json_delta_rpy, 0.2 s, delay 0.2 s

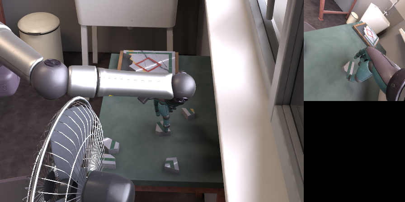R 568 -197 47, 0 1 -100, -5 100 1, 41, tips 15 8 124, 15 85 125, 7 43 74, -10 40 66, -22 39 59. Base. Camera 235 -1382 1052, 20 77 -60, 97 -24 1

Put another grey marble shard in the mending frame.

{"arm": {"position": {"x": 0.6, "y": 0.1, "z": -5.8}}}
